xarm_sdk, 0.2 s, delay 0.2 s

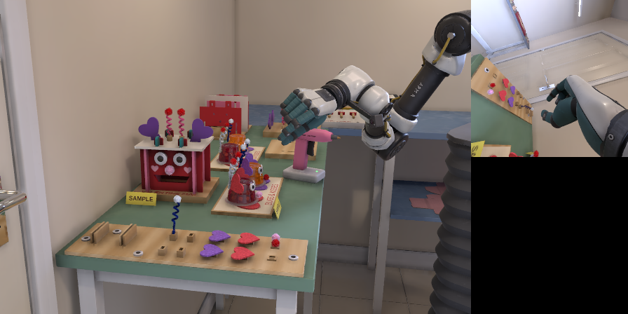R 478 -337 195, 61 -42 -67, 79 41 46, 12, tips 15 28 124, 15 66 125, 7 44 75, -10 40 66, -22 39 59. Base. Camera 1273 305 434, -68 -68 -27, -70 71 0
arm.set_servo_cartesian([478.1, -336.8, 195.5, 145.7, 35.3, 95.7])
arm.set_gripper_position(104)
arm.move_thumb(14.7, 28.0, 123.8)
arm.move_index(15.1, 65.5, 125.3)
arm.move_middle(6.7, 44.0, 74.6)
arm.move_ring(-9.8, 40.2, 65.7)
arm.move_little(-21.6, 39.5, 59.0)
base.move(0.0, 0.0, 0.0)

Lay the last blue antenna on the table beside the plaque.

arm.set_servo_cartesian([478.3, -336.5, 195.4, 145.6, 35.4, 95.7])
arm.move_thumb(14.8, 28.6, 123.9)
arm.move_index(15.0, 65.8, 125.3)
arm.move_middle(6.6, 43.9, 74.6)
arm.move_ring(-9.8, 40.2, 65.6)
arm.move_little(-21.4, 39.5, 59.1)
base.move(44.1, 78.1, 2.7)
